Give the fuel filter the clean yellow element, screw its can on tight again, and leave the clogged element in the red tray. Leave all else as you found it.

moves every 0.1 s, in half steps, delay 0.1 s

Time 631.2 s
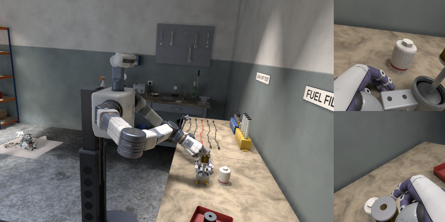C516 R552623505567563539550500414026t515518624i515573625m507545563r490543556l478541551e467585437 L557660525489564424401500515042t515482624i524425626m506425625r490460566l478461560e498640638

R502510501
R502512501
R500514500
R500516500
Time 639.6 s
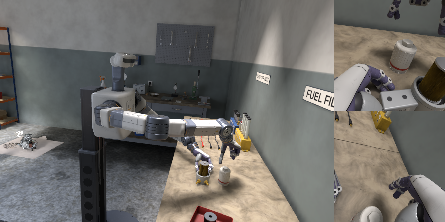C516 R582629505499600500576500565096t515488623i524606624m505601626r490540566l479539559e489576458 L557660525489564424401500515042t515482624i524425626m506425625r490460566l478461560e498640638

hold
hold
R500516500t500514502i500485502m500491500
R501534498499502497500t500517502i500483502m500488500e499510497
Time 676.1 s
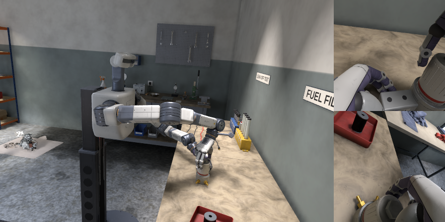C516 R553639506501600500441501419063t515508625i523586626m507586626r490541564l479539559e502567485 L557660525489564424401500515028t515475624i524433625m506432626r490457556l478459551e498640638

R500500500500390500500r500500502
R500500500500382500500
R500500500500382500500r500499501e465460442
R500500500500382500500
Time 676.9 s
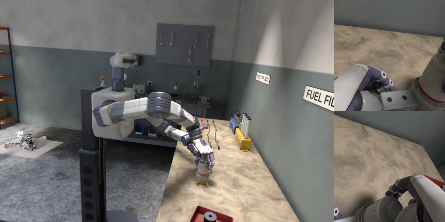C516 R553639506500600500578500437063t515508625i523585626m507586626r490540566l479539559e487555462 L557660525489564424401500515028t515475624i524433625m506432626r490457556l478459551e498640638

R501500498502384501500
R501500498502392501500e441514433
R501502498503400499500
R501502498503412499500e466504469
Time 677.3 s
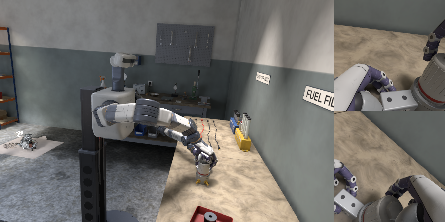C516 R553639506499600500600501505063t515508625i523585626m507586626r490540566l479539559e476559448 L557660525489564424401500515028t515475624i524433625m506432626r490457556l478459551e498640638

R503500499503422499500
R503498497500430500500
R503500499500432500500e493540481
R503500499501432498500
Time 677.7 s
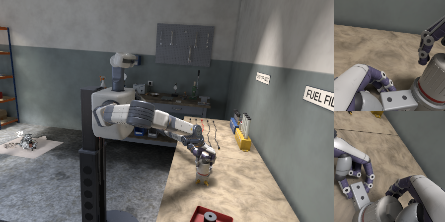C516 R553639506499600500586501551063t515508625i523585626m507586626r490540566l479539559e473562444 L557660525489564424401500515028t515475624i524433625m506432626r490457556l478459551e498640638

R501502498501430498500
R501500498500428500500
R500502500500420500500
R502502501500408500500e537554524
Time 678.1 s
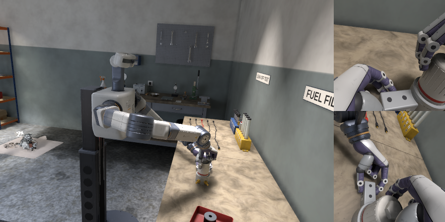C516 R553639505499600500553501585063t515508625i523585626m507586626r490540566l479539559e474574443 L557660525489565424401500515028t515475624i524433625m506432626r490457556l478459551e498640638

R500502500500396500500
R502500501500386500500e567532564
R499502502500380500500
R501500503500380500500 Li497518494
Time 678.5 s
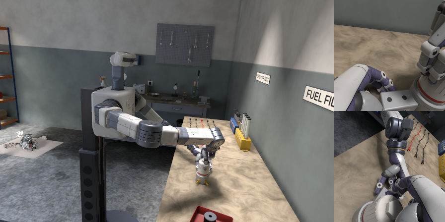C516 R553639505500600500485500599063t515508625i523585626m507586626r490540566l479539559e486581453 L557660525489565424401500515028t514475624i524433625m506432626r490457556l478459551e498639637

R501500503500380500500e579508607
R500500500498380499500
R501498498498380499500
R501498498496380500500e545492604
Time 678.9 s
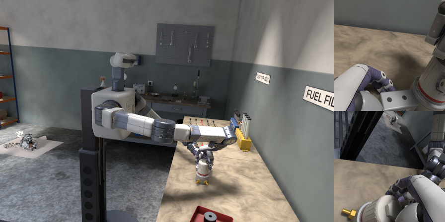C516 R553639506501600501420500560063t515508625i523585626m507586626r490540566l479539559e498583473 L557660525489564424401500515028t514475624i523433625m505432626r490457556l478459551e498640637

R501500498496388500500t500504500i500496500m500495500
R503498499496400500500e523472565 Le499500502
R501500498496428498500t500504500i500496500m500495500
R503498499498462499500t500504500i500495500m500494500
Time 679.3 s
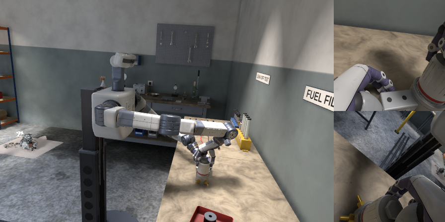C516 R553639506500600501400500504056t515511625i523582626m507582626r490540566l479539559e503581484 L557660525489564424401500515028t514475624i523433625m505432626r490457556l478459551e498640638

Rt500504500i501500500m500499500
R503500497498500499500t500512499i500495500m500495499r500500499l500500499
R501502498498516499500t501525496i499489499m499489497r500500497l500500498
R501500498498542499500t502534491i498483497m499482494l501500497e499498488
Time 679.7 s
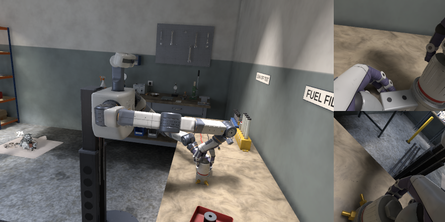C516 R553639506501600500400501497052t515514624i524581626m506580626r490540565l478539558e503579486 L557660525489564424401500515028t514475624i523433625m505432626r490457556l478459551e498640638

R501502498500572500500t503533492r500500497
R501500498500594500500t504535491i498481497m500480495r500500497l501501497
R501502498500606500500
R501502498500612500500r500500497l500501498e459500406
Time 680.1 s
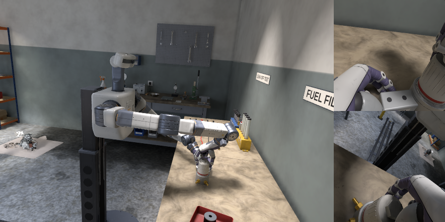C516 R553639506500600499413501549050t514515624i524580625m506580625r490540561l479540555e500580477 L557660525489564424401500515028t514475624i523433625m505432626r490457556l478459551e498640638

R501502498500614500500r500501497l500500498
R501502498501614498500e437484394
R501502498503612499500r500501498l500501498 Le500500500
R501502498501614498500
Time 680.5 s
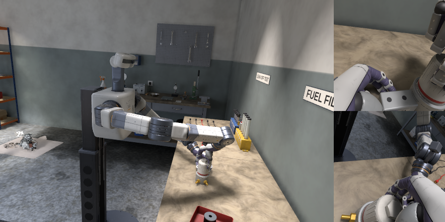C516 R553639506499600499468501595050t514514625i524580626m506579625r490541558l479540553e490578458 L557660525489564424401500515028t514475624i523433625m505432626r490457556l478459551e499641638

R503502499501614498500
R502502501501614498500t504535491r500501499l500501499
R500502500501606498500e442452454
R502502501501596498500
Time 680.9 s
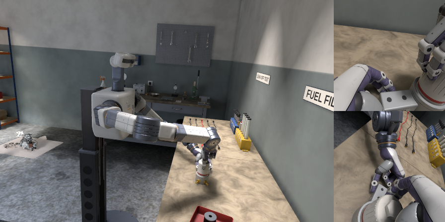C516 R553639505499600499533501594050t515514625i524580626m506579626r490542557l478541552e480574447 L557660525489564424401500515028t514475624i523433625m505432626r490457556l478459551e498640638

R502502501501586498500t503535490r499501499
R502502501503574499500e492416518
R502502501502562501500
R504502502500556500500
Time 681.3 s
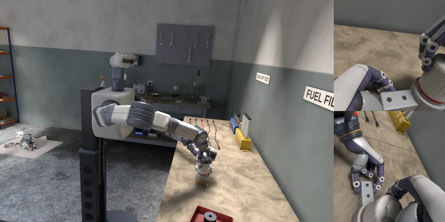C516 R553640505500600500579500561050t515514624i524579626m506578626r490542556l478542551e474556447 L557660525489564424401500515028t514475624i523433625m505432626r490457556l478459551e498640638

R502502501500552500500e515422553
R502502501500552500500i498483497m500483495e510454535
R502504501501554503500e507496510
R503504499500556500500e506524492
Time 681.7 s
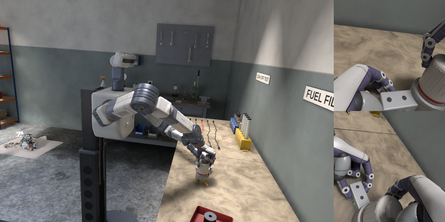C516 R553640506499600500595501532050t513513624i524579626m506578626r490542556l478542551e476546454 L557660525488564424401500515028t514475624i523433625m505432626r490457556l478459551e498640638

R503504499500560500500e508544482
R505504498500562500500t508537491e514550484 Lt503468489m500517493
R506504496500560500500e518554490
R506504496500556500500t512537491i497485497e520552496
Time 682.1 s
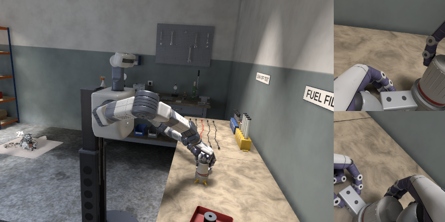C516 R552640506500600501600500500050t509513624i525577625m507578625r490542556l478542551e477552452 L557660525488564424401500515028t513475624i523433625m506431626r490457556l478459551e499640638

R505504494500550500500e518544499
R505504494500544500500t515538491e521524512
R507504494500538500500e519510515 Lt505469489
R506504496499532502500t517538490e518504517
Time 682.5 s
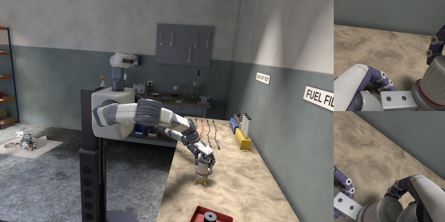C516 R552640506500600501595500470050t507512624i525576625m508578625r490542556l478542551e481559452 L557660525488565425401500515028t512474624i523432625m506430626r490457556l478459551e499640638

R506504496499522502500
Rt520538490
Lt506471489i498520493m499519491
Rt521539490i496486497
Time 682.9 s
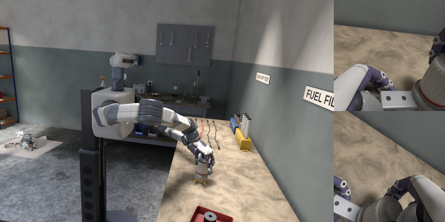C516 R552640506499600501593501463049t508512624i525576625m507577625r490542556l478542551e482560454 L557660525488565425401500515028t512474623i524432626m506430626r490457556l478459551e499639638

Rt518538491i497486497m498485496
Rt511518498i498493499m499493498
Rt499500500i501500500m501500500 Lt506473491i497519494m500519492
Rt500498500i500503500m501503500 Lt503486497i499509498m500509497
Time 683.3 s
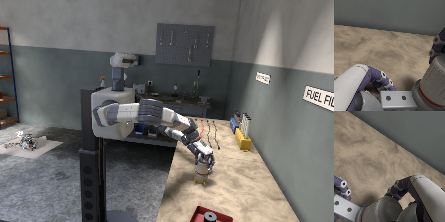C516 R552640506499600501593501463050t507511624i524576625m506576625r490542556l478542551e482560454 L557660525488565425401500515028t512474623i524432626m506430626r490457556l478459551e499639638

Rt501497500i500505500m501505500 Lt499500500i500499500m500499500
R503500499500504500500t505492500i500512500m500513500r500499502l500499502 Lt499501500i500497500m499497500
R501496498t508488500i500514500m499514500r500499504l501498503 L501500498t499503499i500495500m499495500
R501484498t507492500i499510500m499510500r501497505l501498506 Lt500511500i500489500m500489500r500501502l500501501
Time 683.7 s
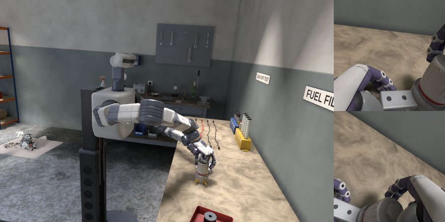C516 R553640506500600501592500461071t510502624i525588625m507588625r490541558l478541553e482560454 L557660525488565425401500515034t512477623i524429626m506427626r490457556l478459551e498640638

R500468500t504498501r500499506l500500504 L500496500t502515500i500488499m500489499r500503504l500501503
R498446499t502502501l500500503 L501486507t502510501i500492500m500493499r500502506l501503504
R496428498501500498500r500501503l500500502 L501474516r500500504l501501505
R492418490509502495500t501502500r500500502e462466478 L505456528r500500503
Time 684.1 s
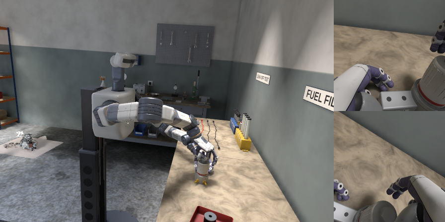C516 R553633505500600501592500460077t514500624i524592625m506592625r490540564l478540557e481558453 L557659525489565425401500515057t514489624i524418625m506417625r490460561l478461555e499640638

R486420478518504490500r500500502 L506444536t501499500r500500502l500500503
R479432464526508488500l501500501 L506434540r500500502
R474450457529510485500 L506428540r500500502l500500502
R474462455532510484500 L508420541r500500502
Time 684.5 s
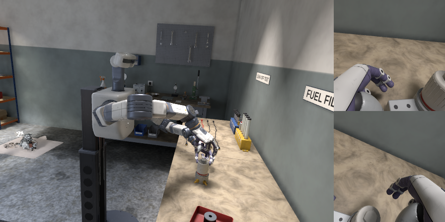C516 R550618500508599515590499456076t515501624i524592625m506592625r490540566l479540559e468554443 L558646533489564424401500515056t515489624i524418626m506417625r490459564l478461558e501634645

R474470457532510484500l500499501 L507416543l501500501e518454537
R473472459532508484500 L505418537e518456533
R473474459532508484500 L505430533e514462526
R477478463529508485500 L503448523e510474518
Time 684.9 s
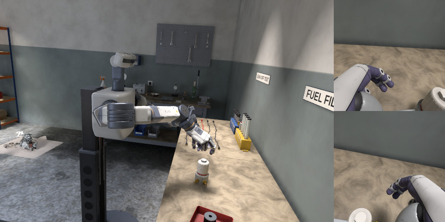C516 R546612494518593532588499452076t515501624i524592625m506592625r490540566l479539560e456559435 L559633540489565424401500514056t515489624i524418626m506417625r490459565l479461559e503628650

R483482470523506489500 L503464517e508480512
R490488482514504493500 L502480510
R497494492 L502492505
hold
